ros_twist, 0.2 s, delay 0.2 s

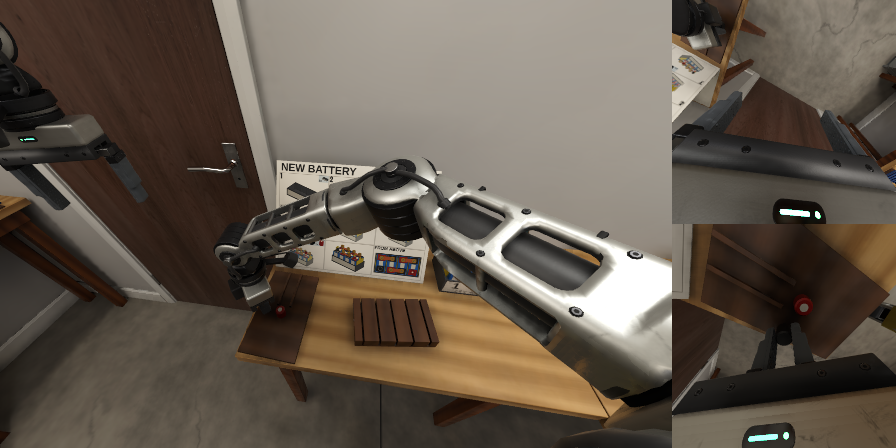R 416 110 39, 0 0 -100, -93 -37 0, 21. L 490 320 322, 0 0 -100, 0 100 0, 110. Base. Camera 122 -14 539, 73 -13 -67, -17 -99 0

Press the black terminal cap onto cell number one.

right_twist: {linear: {x: -0.006, y: -0.162, z: 0.097}, angular: {x: 0.02, y: 0.03, z: 1.03}}
right_gripper: {position: 0.010}
left_twist: {linear: {x: 0.000, y: 0.000, z: 0.000}, angular: {x: 0.00, y: 0.00, z: 0.00}}
left_gripper: {position: 0.110}
cmd_vel: {linear: {x: 0.000, y: 0.000}, angular: {z: 0.00}}
